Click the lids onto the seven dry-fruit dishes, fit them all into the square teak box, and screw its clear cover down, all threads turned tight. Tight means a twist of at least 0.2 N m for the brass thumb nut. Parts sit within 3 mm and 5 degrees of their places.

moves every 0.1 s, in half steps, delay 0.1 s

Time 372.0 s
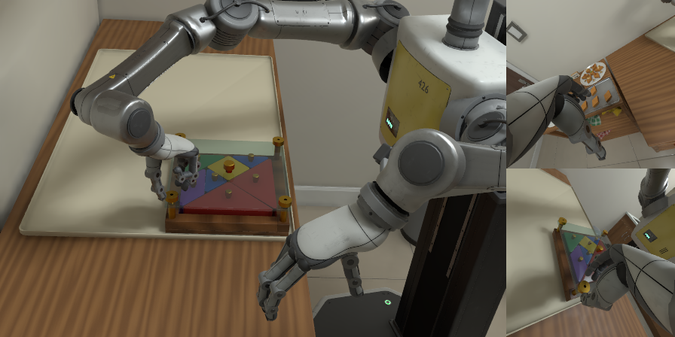C535 R470674479502600500559499581035t514525634i526576636m507576635r489544571e493605528 L527644385500600500597500524103t509510633i525388635m506387635r489387631e639583373

R502496502502390502500
R502496502502390502500
R502496502500392502500
R502496502500392502500e509440534
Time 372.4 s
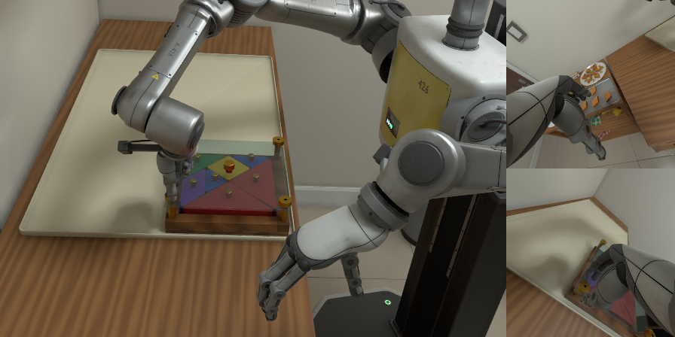C535 R470675479501600501481499598035t514525634i526576636m507576635r489544571e497592528 L527644385500600500597500524103t509510633i525388635m506387635r489387631e639583373

R502496502500394502500
R502498502500394500500
R502498502500394500500
R501498504498394500500
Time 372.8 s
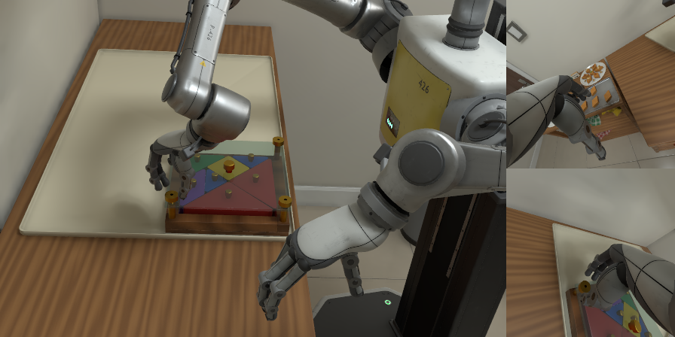C535 R470674478499600501415499553035t514525634i526576636m507576635r489544571e498580539 L527644385500600500597500524103t509510633i525388635m506387635r489387631e639583373

R501498504498394500500e487488593
R501498504498398500500
R502498502498414500500
R501502504498436500500t500502500i500497500m500499500
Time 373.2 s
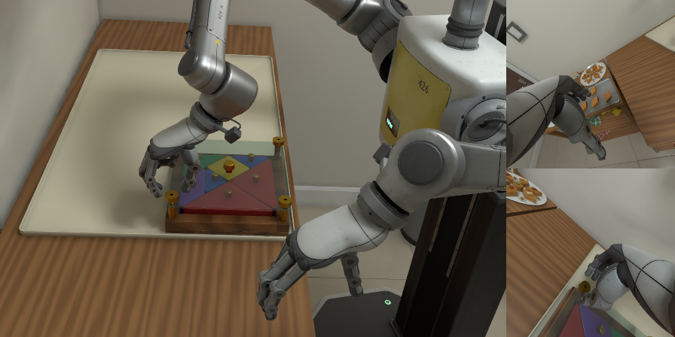C535 R470674479499600501403499475035t514525634i526576636m507576635r489544571e495577558 L527644385500600500597500524103t509510633i525388635m506387635r489387631e639583373

R499514504498466498500t501505500i500494500m500496500
R500522502e491516503
R500518500498500500500t501504500i500494500m500496500
Rt501503500i500496500m500496500
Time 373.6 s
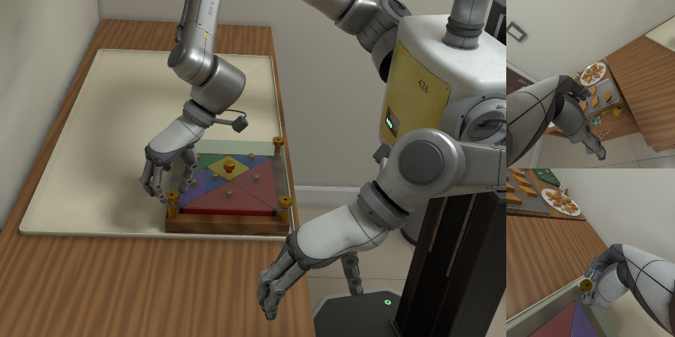C535 R470677479499600500415500447027t515529634i526572636m507573635r489544571e493580566 L527644385500600500597500524103t509510633i525388635m506387635r489387631e639583373

Rt500503500m500496500
R501498504t500503499i499497499m500499499
Rt501515496i498492498m500495498r500500498
R500498502500506500500t501519494i498491497m500493497r500500497
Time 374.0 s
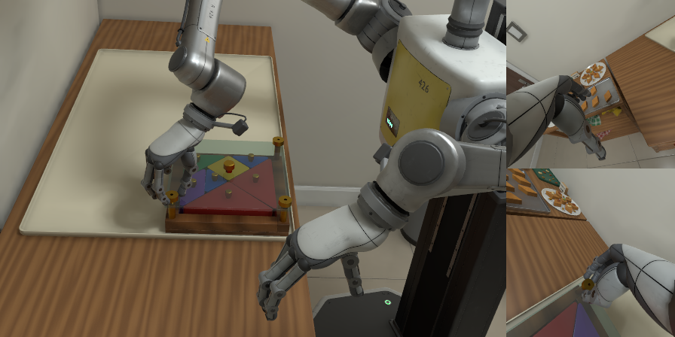C535 R470678479499600500415499447021t515531634i526568636m507569635r489544571e493580566 L527644385500600500597500524103t509510633i525388635m506387635r489387631e639583373

R500498502500528500500t501519494i499490497m499492497r500500497
R501498504500554500500t501519494r500500497
R502498502500580500500t501519494r500500497
R500498502500596500500t501519494r500500497e514502405
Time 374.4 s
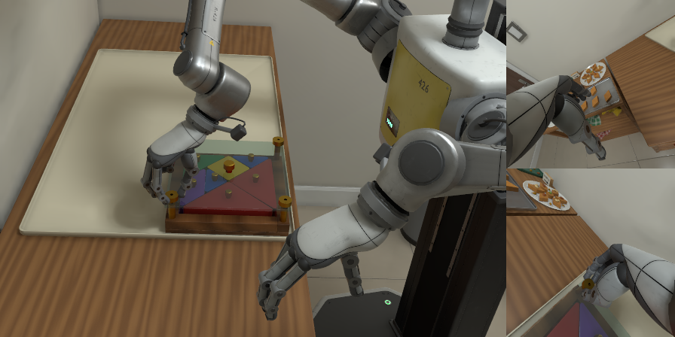C535 R470678479499600499406499466018t516533633i526566635m506568634r489544568e494580561 L527644385500600500597500524103t509510633i525388635m506387635r489387631e639583373

R502498502502602500500t501521493i498490496m500492497r500500497
R502498502502604500500t501522492r500501497
R502498502502604500500t501523492i497488496m500490496r500501497
R501498504502602500500t501521493r500501497
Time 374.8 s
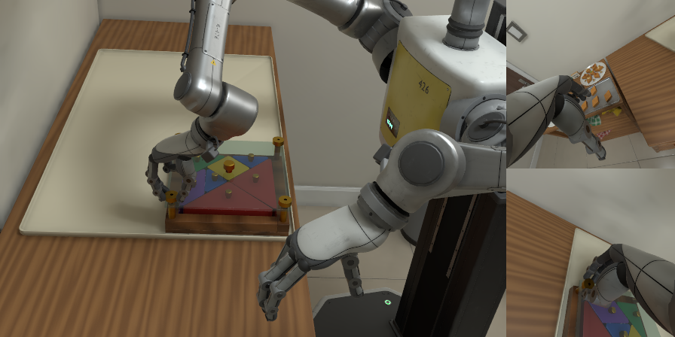C535 R470678478499600500408500540017t516533633i526566635m506568634r489544564e496582542 L527644385500600500597500524103t509510633i525388635m506387635r489387631e639584373

R501498504500602500500t501521493r500501498
R503498505500602500500t501520493i498489496m500491497r500501498
R504498503500602500500t501519494i498490497m500492497r500501499
R504498503500602500500t500517495i499491497m500493498
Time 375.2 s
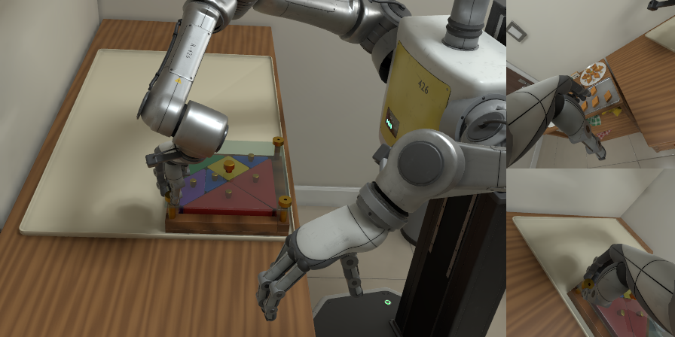C535 R469678478500600501464499593017t516533634i526566635m507568634r489546561e496592530 L527644385500600500597500524103t509510633i525388635m506387635r489387631e639584373

R505498505500602500500t500516495e496552473
R504500503500602500500t500515496m499493498
R504498503500602500500t500514496i498493498m499494498e489550504
R504498503498602500500t500513496m500494498
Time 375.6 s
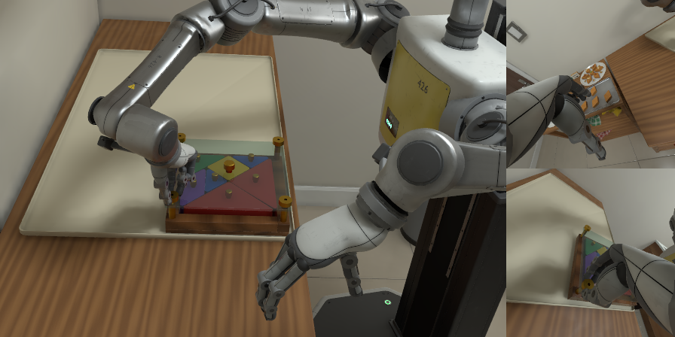C535 R470678479500600501541499591018t516533634i526566635m507568635r489546560e495603526 L527644385500600500597500524103t509510633i525388635m506387635r489387631e639583373

R502500502498602500500t500513496i498494498m500495498
R502500502498600500500t500512497
R502500502500602500500t499511497
R502500502500604500500t499513497i499493498
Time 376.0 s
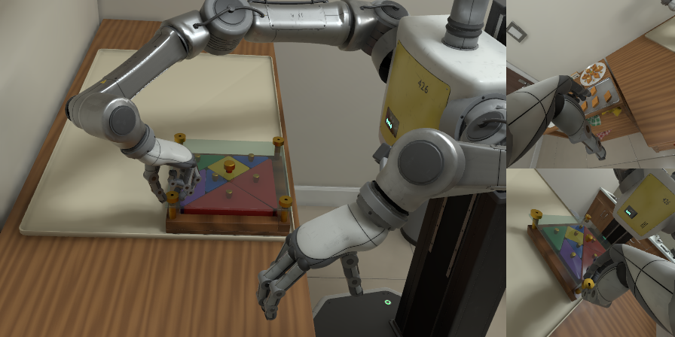C535 R470678479501600501593499537018t516533634i526566635m507568635r489546560e490611535 L527644385500600500597500524103t509510633i525388635m506387635r489387631e640583373

R502500502498602500500t500514496i499492498m500494498
R502500502498602502500t500514496
R502500502498604502500t499514496
R502500502498600500500t499513496i498493498
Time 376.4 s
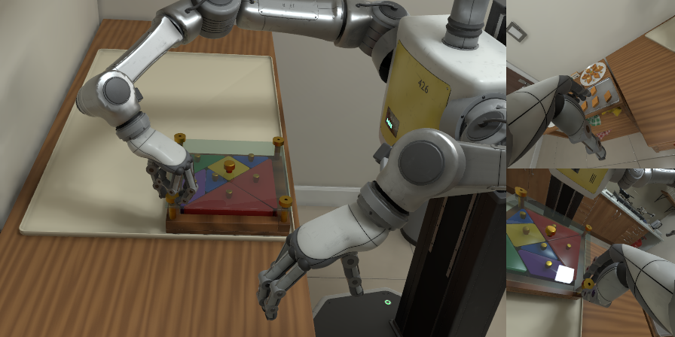C535 R470678479501600501592500461018t516533634i526566635m507568635r489546560e485610557 L527644385500600500597500524103t509510633i525388635m506387635r489387631e640583373

R500500502498584500500t499512497i498494498m499495498
R500498502498562500500t499508498i499496499m500497499
R500498502498534502500t500503500i500499500m500499500
R500498502t500500499i501500500m500501500
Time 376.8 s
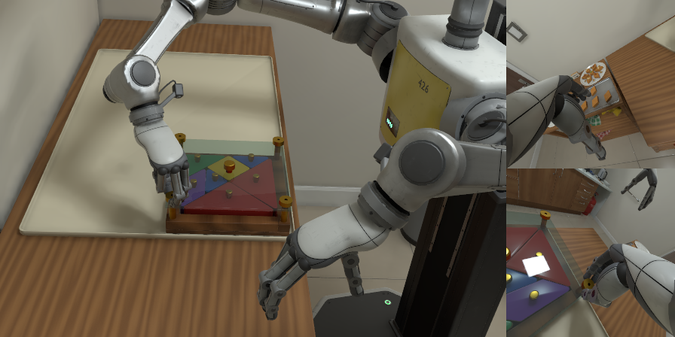C535 R470678479501600500551500414018t516532634i526566636m507568635r489546560e486604574 L527644385500600500597500524103t509510633i525388635m506387635r489387631e640583373

Rt500500499i500501500
Rt500500499m500501500
Rt500499500i499501500m500501500
Rt499497501i500503500m500503500
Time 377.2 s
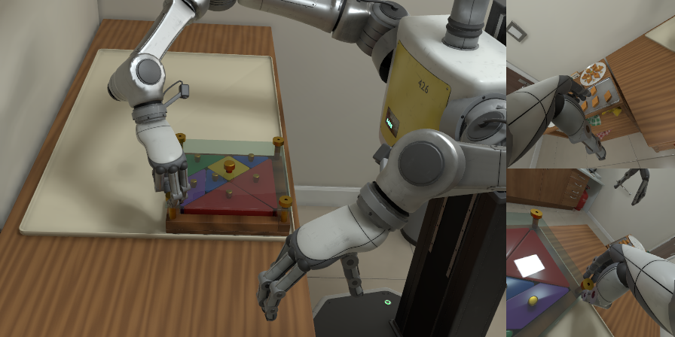C535 R470678479500600499546499411022t515530634i527568636m507570635r489546560e486603575 L527644385500600500597500524103t509510633i525388635m506387635r489387631e639583373

Rt499493500i500509499m500506500r500499504
Rt499495500i499510499r500498506
Rt500498500i499506500r500497507
R503498505i499501500r500499506
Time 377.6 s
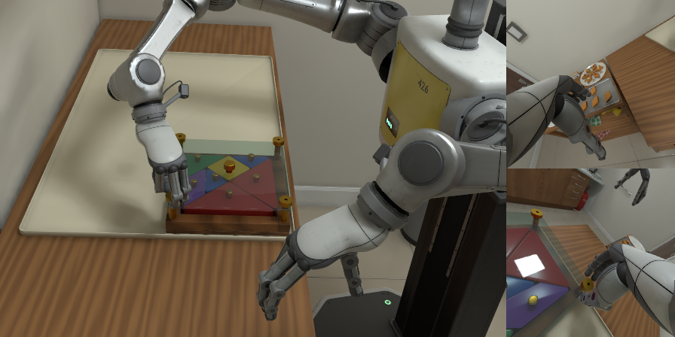C535 R470678479500600499547499412035t514525634i526577635m507575635r489544565e486603575 L527644385500600500597500524103t509510633i525388635m506387635r489387631e639583373

Rr500500505
Rr500500503
Rr500500502
hold
R502490502
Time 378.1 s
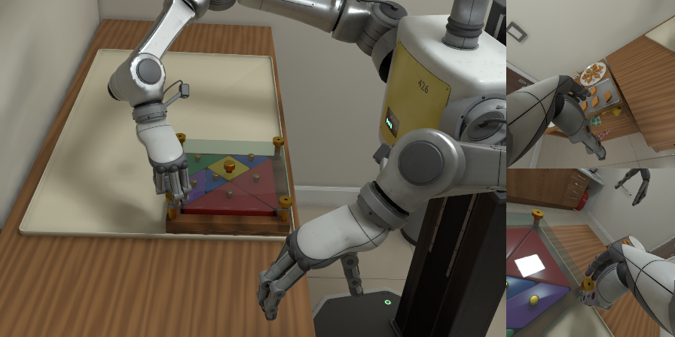C535 R470678479500600499547499412034t514526634i525576635m507576635r489543571e486603576 L527644385500600500597500524103t509510633i525388635m506387635r489387631e640583373

R504476501
R504476501500484500500
R502486502500458500500
R500496502500432500500e492528438
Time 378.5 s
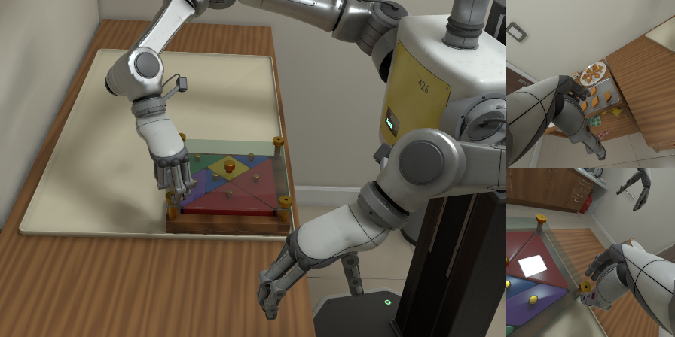C535 R470674479500600500555500416034t514526634i525576635m507576635r489544571e486602575 L527644385500600500597500524103t509510633i525388635m506387635r489387631e640583373

R500500500500410500500
R502500500500398500500
R502498500502396500500
R504498501502396500500
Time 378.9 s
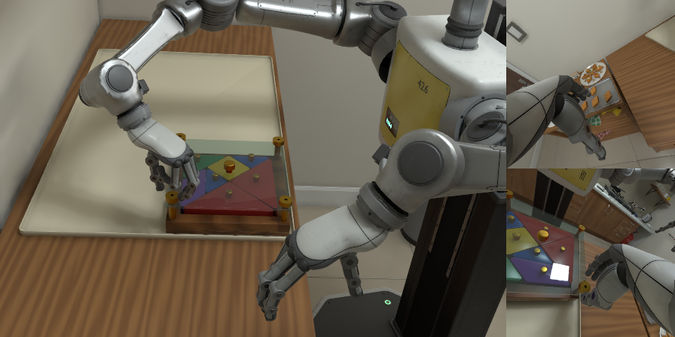C535 R470675479501600499595499470034t514526634i525576635m507576635r489544571e485608558 L527644385500600500597500524103t509510633i525388635m506387635r489387631e639583373

R504498503502396500500
R504498503502396500500
R502498502502396502500e531486410
R502498502502396502500
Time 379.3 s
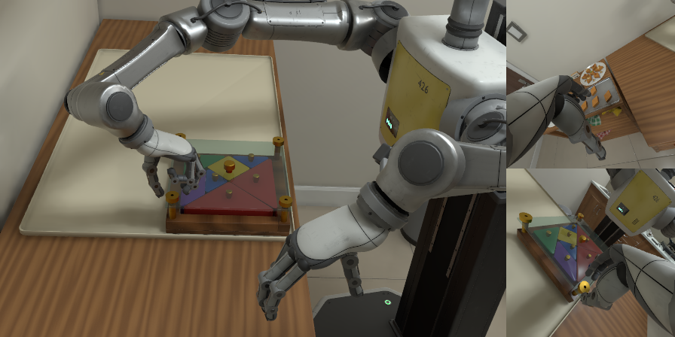C535 R470675478501600499589499545034t514526634i525576635m507576635r489544571e489610537 L527644385500600500597500524103t509510633i525388635m506387635r489387631e640583373

R504496503502396502500
R504498503502396502500
R502498502502396502500
R502498502502396502500
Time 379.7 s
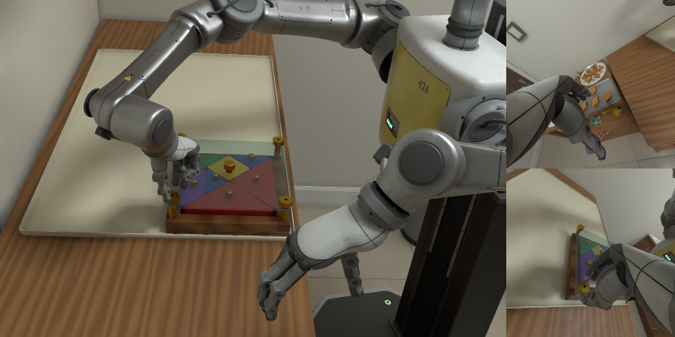C535 R470675478501600500531500595034t514526634i525576635m507576635r489544571e495602527 L527644385500600500597500524103t509510633i525388635m506387635r489387631e639583373

R499496504502396502500e515440507
R501496504500394502500
R502496502500396500500
R502496502500398500500
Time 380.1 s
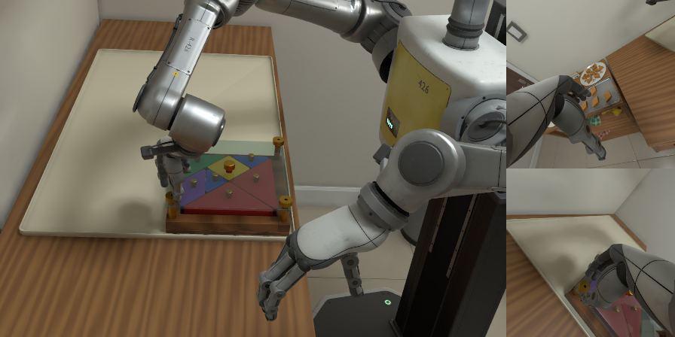C535 R470675479500600501453499588034t514526634i525576635m507576635r489544571e497589530 L527644385500600500597500524103t509510633i525388635m506387635r489387631e639583373

R502498502500398500500
R502498502500398500500e498462564
R502498502498398500500
R501496504498398500500
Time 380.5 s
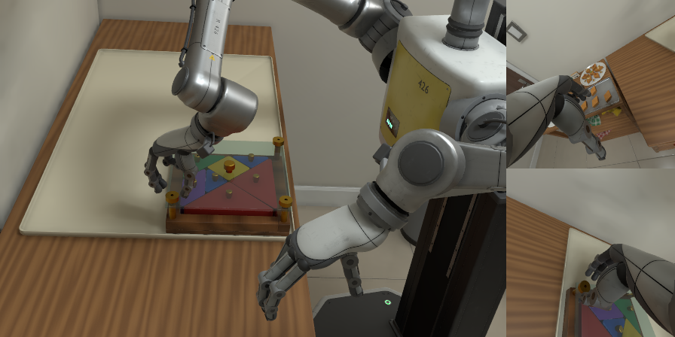C535 R470675478499600501404499529034t514526634i525576635m507576635r489544571e497579542 L527644385500600500597500524103t509510633i525388635m506387635r489387631e639584373

R501498504498398500500
R501498504498408500500e488504587
R501498504498426500500i500501500
R502508502498454500500t501504500i500497500m500497500
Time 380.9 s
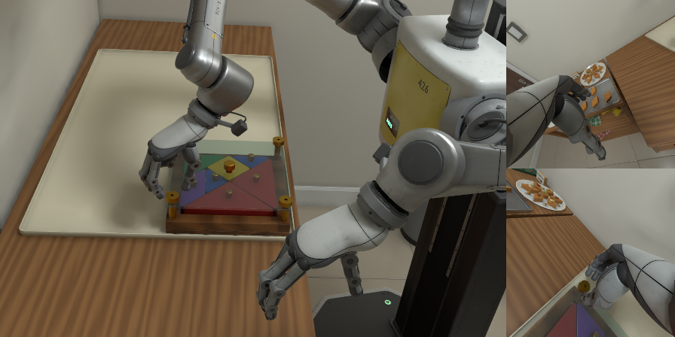C535 R470674479499600501409499458034t514526634i525576635m507576635r489544571e495577561 L527644385500600500597500524103t509510633i525388635m506387635r489387631e639584373

R500522502498480500500t501505500i500493500m500496500
R500522502i500491500m500496500
R500510502t501504500i500496500m500495500
Rt501504500i500497500m500495500
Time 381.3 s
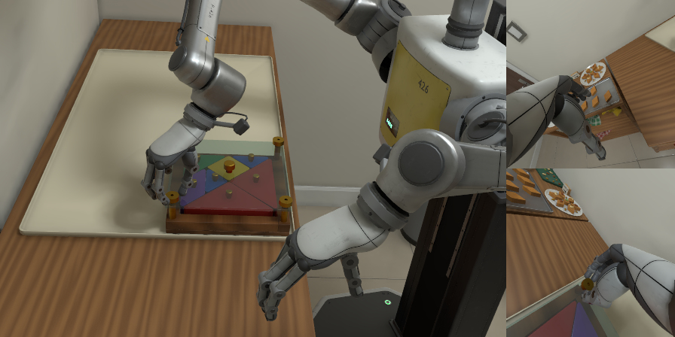C535 R470678479499600500416499445024t515530634i525569635m507572635r489544571e493581566 L527644385500600500597500524103t509510633i525388635m506387635r489387631e639583373

Rt500499500i500501500m500499500
Rt501515495i499492497m499494497r500500498
Rt503529489i498485495m499488494r500500497
R502500502498518500500t503533486i498483494m499485493r500500497
R502498502498542500500t503531487r500500497
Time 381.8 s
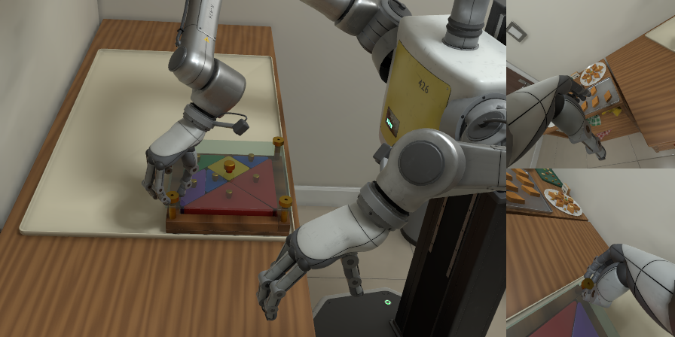C535 R470678479499600500416499445018t516533633i526568635m506568634r489544570e493581567 L527644385500600500597500524103t509510633i525388635m506387635r489387631e639583373

R500498502500568500500t502527490i497486496m500488495r500500497
R500498500502590500500t501519494i497490497m500491497r500500497e511496411
R500498502502600500500t501519493r500500497
R502498502502604500500t501520493m499492497r500501497
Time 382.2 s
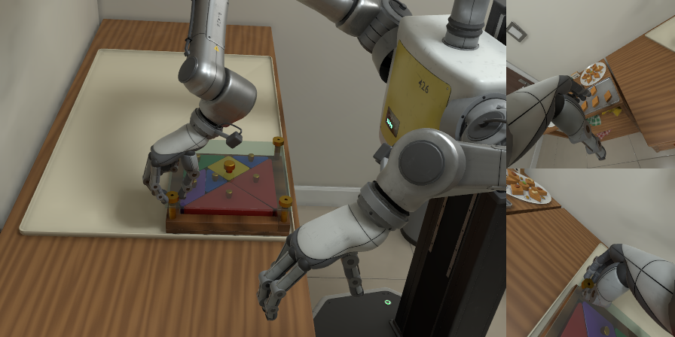C535 R470678478500600499400500491018t516533634i525567635m507568634r489544566e494580554 L527644385500600500597500524103t509510633i525388635m506387635r489387631e639583373

R501498504502604500500t501520494i499491497r500501497
R501500504502604500500t501519494r500501497
R501500504500604500500t501518494m500493497r500501498
R501498504500602500500t501518495i499492498m500494498r500501498
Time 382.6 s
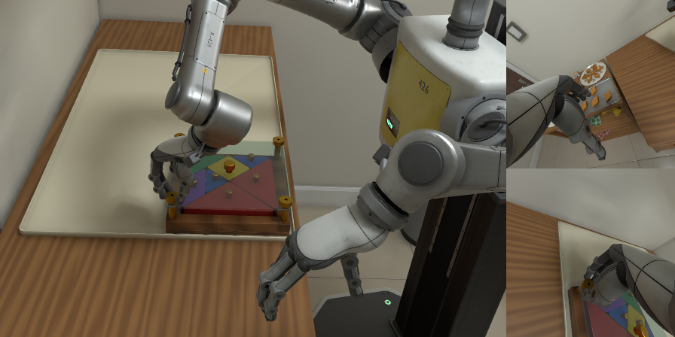C535 R470678478500600500423499564018t516533634i526566635m506568634r489545562e496586537 L527644385500600500597500524103t509510633i525388635m506387635r489387631e639584373

R501498504502602500500t501517495i498493498r500501499e502554450
R503500505502602500500t501518495r500501499
R503500505500602500500t501517495e497556469
R503500505498602500500t500516495i499493498m500495498e495550481
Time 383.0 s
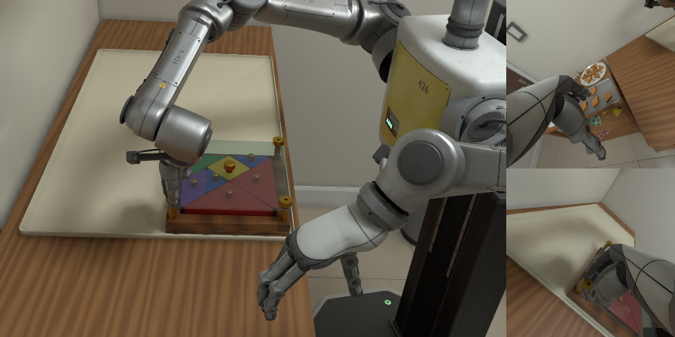C535 R470678478500600501491499600018t516532634i525567635m506568635r489546560e496597527 L527644385500600500597500524103t509510633i525388635m506387635r489387631e639583373

R503500505498604500500t500515495
R503500505500602500500t500515496i499494498
R503500505500602500500t500515496m500496498
R503500505498604500500t500516495
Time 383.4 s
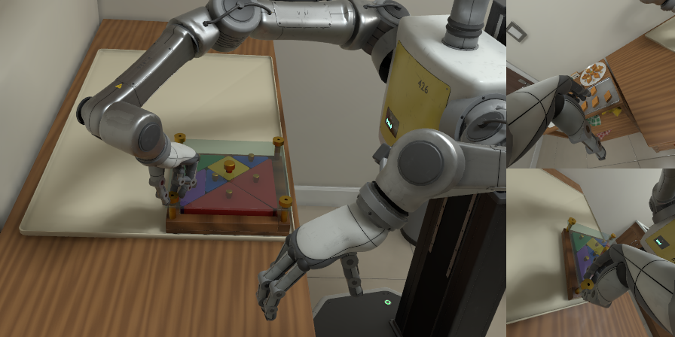C535 R470678478500600501564499577019t516532634i526566635m507568635r489546560e493607527 L527644385500600500597500524103t509510633i525388635m506387635r489387631e639583373

R503500505498604500500t500517495
R503500505498602500500t501519495i499492498m500494498e474506583
R503500505498604500500t501520494m500493498
R504500503498604502500t501520494
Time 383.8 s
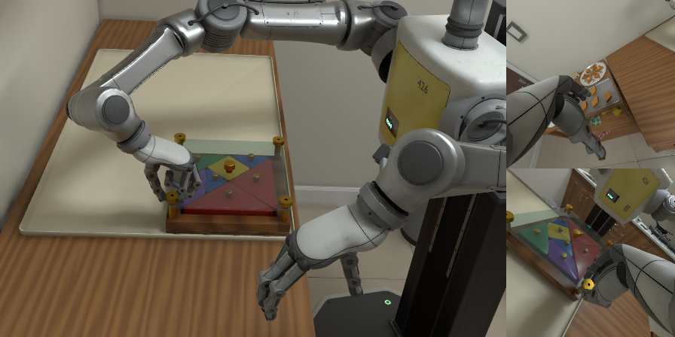C535 R470678479501600501600499509018t516532634i526566635m507568634r489546560e488611542 L527644385500600500597500524103t509510633i525388635m506387635r489387631e640583373

R504500503496604501500t501519495
R503500505496604501500t500517495i498494498m499495498
R503500505496592499500t500515496
R504500503496576499500t500512497i499495499m500496499
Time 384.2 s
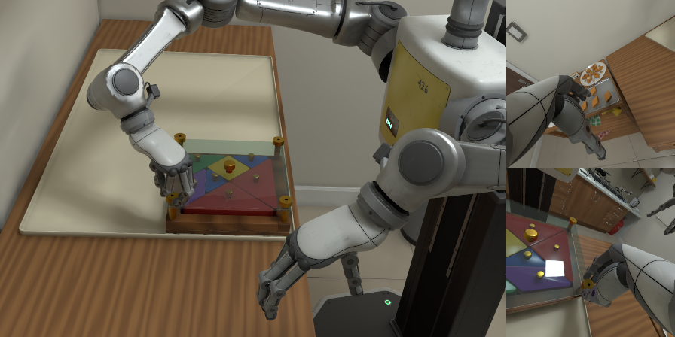C535 R470678479500600501577500436018t516532634i526566635m507568635r489546560e485607565 L527644385500600500597500524103t509510633i525388635m506387635r489387631e640583373

R502498502498550502500t500506498i500498499m500498499
R502498502498520502500t500501500i501500500m501500500
R504498503498504502500t500499500
Ri500501500m500501500
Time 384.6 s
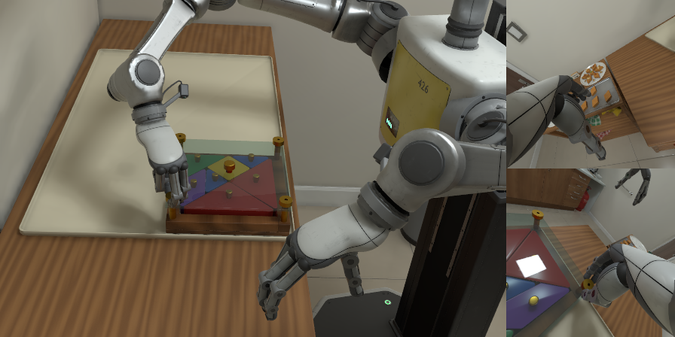C535 R470678479501600500547500412020t515531634i526567635m507568635r489546560e486603575 L527644385500600500597500524103t509510633i525388635m506387635r489387631e640583373

Rt500500499
Rt500499500i500502500m500502500
Rt499495500i500506500m500506500r500499501
Rt499494500i500508500m500507500r500498505
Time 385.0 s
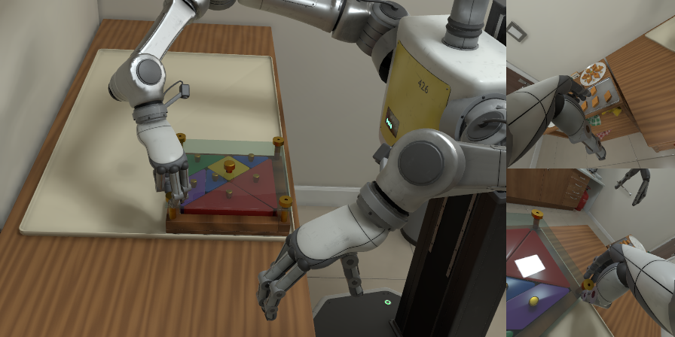C535 R470678479501600500547499412022t515530634i526568635m507570635r489546560e486602575 L527644385500600500597500524103t509510633i525388635m506387635r489387631e639583373

Rt499496500m500505500r500499506
Rt500499500r500499506
R502490502r500499506
R500476502r500499505
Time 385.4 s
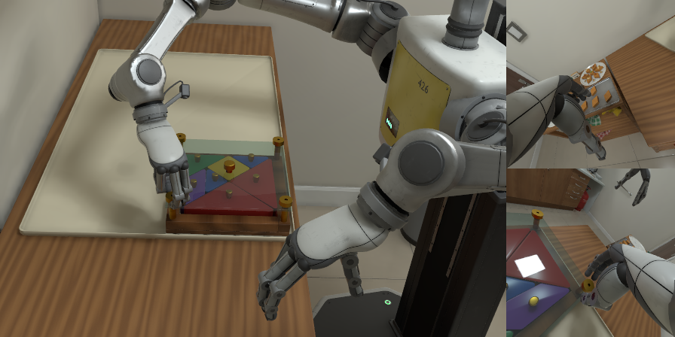C535 R470678479501600499547499412035t514525634i526575635m507576635r489545566e486602575 L527644385500600500597500524103t509510633i525388635m506387635r489387631e640583373

R500476502500484500500
R502486502500458500500
R502498500500432500500
R500500500500410500500
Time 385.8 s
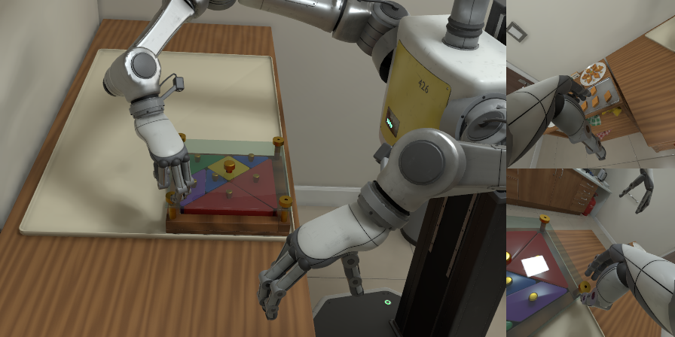C535 R470674479500600499559499420034t514525634i526576635m507576635r489544571e486603572 L527644385500600500597500524103t509510633i525388635m506387635r489387631e640583373

R500500500500400500500
R502498500502396500500
R504498503502396500500
R504498503502396500500
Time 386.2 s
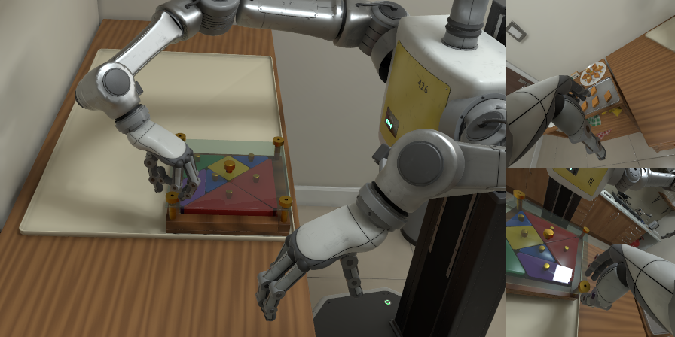C535 R470675478501600499598499479034t514525634i526576635m507576635r489544571e486610552 L527644385500600500597500524103t509510633i525388635m506387635r489387631e639583373

R504498503502396500500
R504498503502396502500
R504498503502396502500
R502496502502396502500e532454442
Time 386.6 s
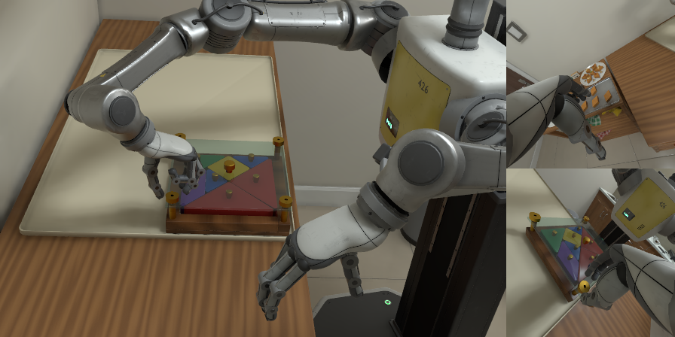C535 R470675478501600499584499554034t514525634i526576635m507576635r489544571e491609533 L527644385500600500597500524103t509510633i525388635m506387635r489387631e639583373

R502496502502396502500e533436457
R501498504502396502500
R501498504502394502500
R499496504502396502500
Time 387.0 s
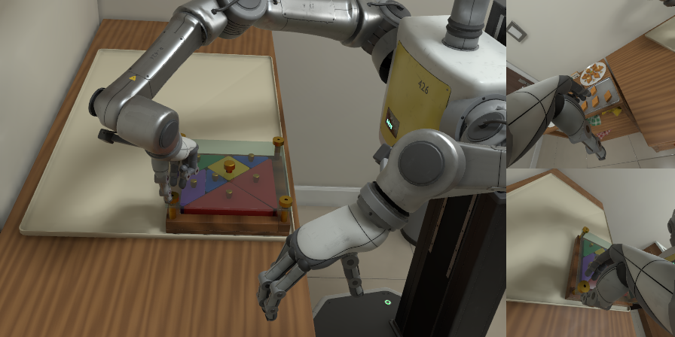C535 R470675478501600500521500598034t514525634i526576635m507576635r489544571e497597526 L527644385500600500597500524103t509510633i525388635m506387635r489387631e639584373

R500496502500396502500
R504498503500396500500
R504498503500398500500
R502496502500398502500
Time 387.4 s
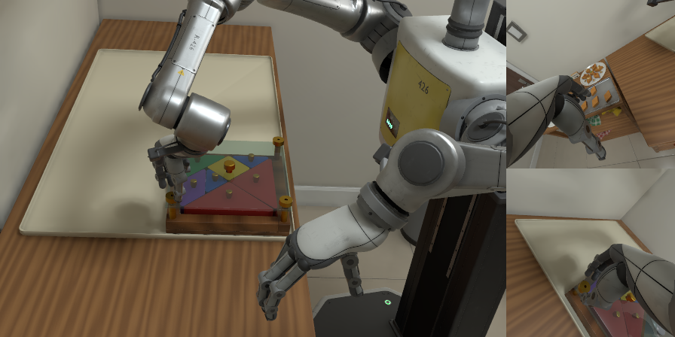C535 R470675478500600501445499583034t514525634i526576635m507576635r489544571e499585531 L527644385500600500597500524103t509510633i525388635m506387635r489387631e639584373

R502496502498398502500
R501498504498398500500
R501498504500398500500
R502498502500398500500
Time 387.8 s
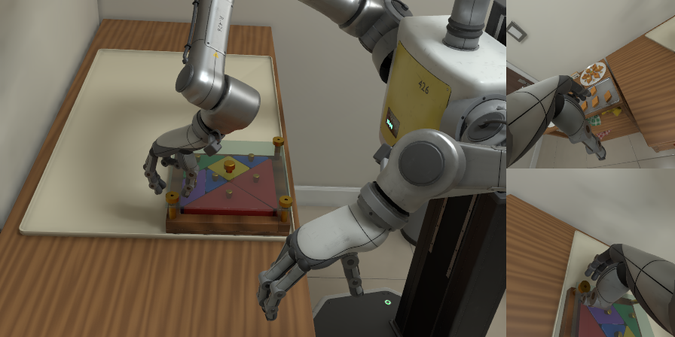C535 R470675478499600501402499520034t514525634i526576635m507576635r489544571e497577546 L527644385500600500597500524103t509510633i525388635m506387635r489387631e639584373

R502498502498410498500e484508587
R499500504498426498500t500501500
R499508504498452500500t501504500i499496500m500497500
R499522504496482499500t501505500i499495500m500496500
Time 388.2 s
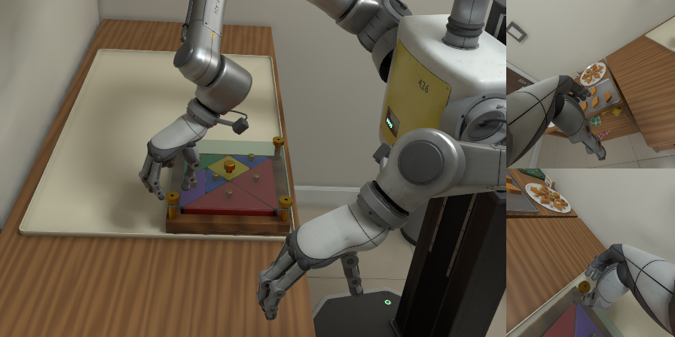C535 R470674478499600501412499453034t514525634i526576635m507576635r489544571e495577564 L527644385500600500597500524103t509510633i525388635m506387635r489387631e639583373

R500522502t501505500m500496500
Rt501504500i500495500m500496500
R499500504500500500500t501504500i500496500m500496500
R501498504t500499500m500496500
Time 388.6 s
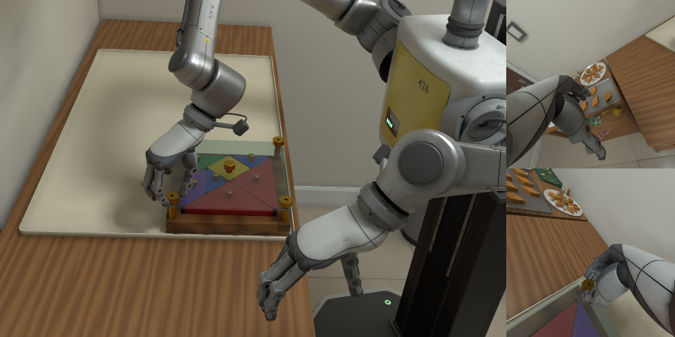C535 R470678478499600499416499446024t515530634i525570635m507572635r489544571e493580566 L527644385500600500597500524103t509510633i525388635m506387635r489387631e639583373

Rt501509498i500497499m500497499r500500499
Rt502517494i499493497m499494497r500500497
R500498502500518500500t502521493i499491497m499493496
R500498502500542500500t502519494r500500497
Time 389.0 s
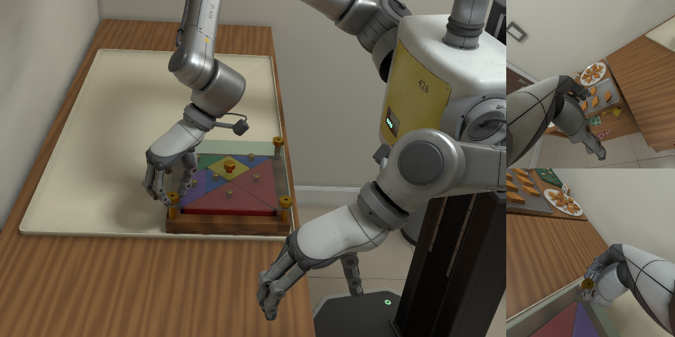C535 R470678479499600500415499447019t516533634i526567635m507569634r489544569e493580566 L527644385500600500597500524103t509510633i525388635m506387635r489387631e639583373

R500498502500568500500t502523492i498490497m500490496r500500497e509492433
R500498502500592500500t502526490i498489496m500489496r500500497
R500498502500602502500t502527490i498488496m499488496r500500497
R500498502502604502500t502526490m499489496r500501497
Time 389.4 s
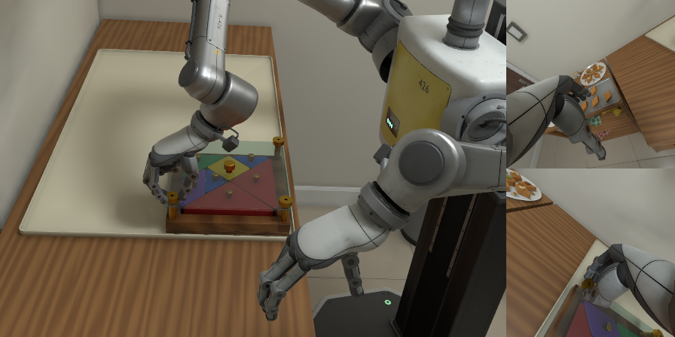C535 R470679478500600499400500500017t516534634i525567635m507568634r489544565e495579554 L527644385500600500597500524103t509510633i525388635m506387635r489387631e639583373

R501498504502606500500t502525491i498489497r500501497
R501498504502606500500t502524492i498491497m500491496r500501497e509538422
R501498504502606500500t501521493m500492497r500501498
R501498504500604500500t501519494i499492497m500493497
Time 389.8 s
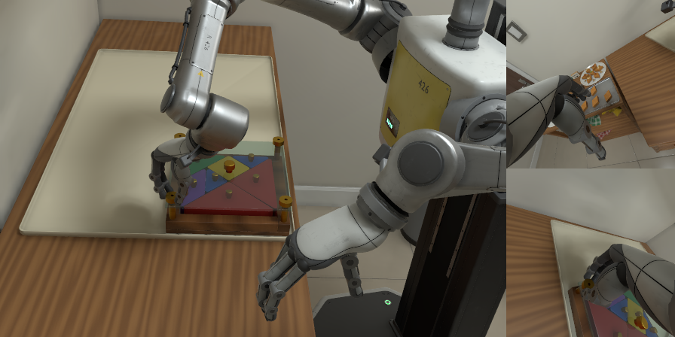C535 R470678478499600501430499572017t516533634i525566635m507568634r489545562e497585536 L527644385500600500597500524103t509510633i525388635m506387635r489387631e639584373

R503498505500604500500t501517495i499493498m500494498r500502499
R503498505500604500500t501516495i499494498
R504498503500604500500t500515496m500495498
R504500503500602500500t500515496i499495499e497552481
